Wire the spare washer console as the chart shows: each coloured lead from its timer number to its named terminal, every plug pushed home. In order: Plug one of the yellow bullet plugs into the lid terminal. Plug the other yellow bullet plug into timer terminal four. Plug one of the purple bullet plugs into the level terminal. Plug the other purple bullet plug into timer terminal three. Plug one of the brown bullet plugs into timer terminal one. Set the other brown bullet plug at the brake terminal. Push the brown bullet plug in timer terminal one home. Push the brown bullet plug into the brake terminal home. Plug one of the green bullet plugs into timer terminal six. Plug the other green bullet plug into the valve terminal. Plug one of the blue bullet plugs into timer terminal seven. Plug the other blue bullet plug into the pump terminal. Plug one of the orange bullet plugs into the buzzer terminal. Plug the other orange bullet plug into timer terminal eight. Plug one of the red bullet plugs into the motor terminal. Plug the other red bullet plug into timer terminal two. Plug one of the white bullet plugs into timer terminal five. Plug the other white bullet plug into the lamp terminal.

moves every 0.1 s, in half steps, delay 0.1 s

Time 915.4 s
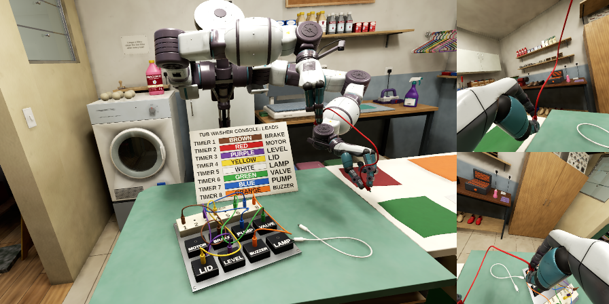C521 R559545430514599493463499407000t522544654i526571655m508556578e451491479 L605604436504576435436552556000t522456653i526430655m509444578e655542570

R381516482500488492500t505521493e356514500 L420430496506518506500
R381516482498488492500e357518508 L408442495508520506500t505481494
R383512482499490490500e361522517 L400452495508520508500
R385514482499490490500e364526525 L396466494508522508500e488488461
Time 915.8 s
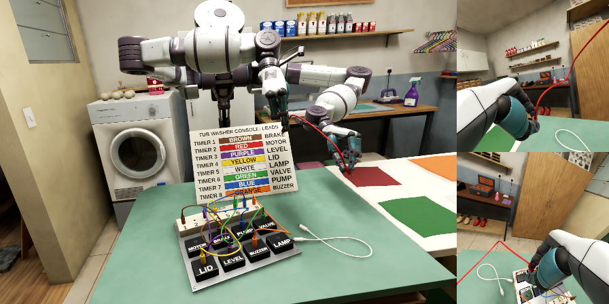C521 R534548426521598493471499404000t523544654i526571655m508556578e420494479 L586589435492579439441546567000t522456653i526430655m509444578e655537568

R385516484498490492500e368528533 L392474494510524509500e484490455
R383516482500490492500e372532539 L392480494510522509500e481492451
R383516482501488490500e375532547 L390486494510522509500e477496447
R383518482499488490500e379532556 L390490494510524509500e473498444
